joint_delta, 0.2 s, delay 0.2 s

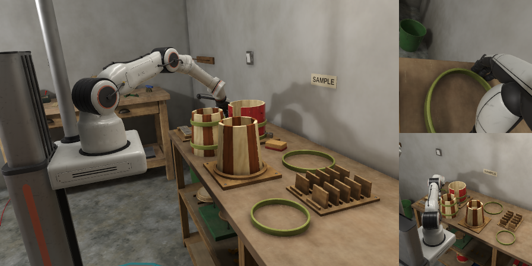R joints -38 70 50 -155 -29 162, 704 557 7, 0 0 -100, 65 76 0, 136, tips 22 -39 161, 30 172 160, 6 173 160, -17 173 157, -41 168 129. Torso joints 585. Base. Camera 126 -1004 494, 25 92 -30, 96 -29 -8

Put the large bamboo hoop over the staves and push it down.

Rt500508506i500496503m499496504r500491507l500492507
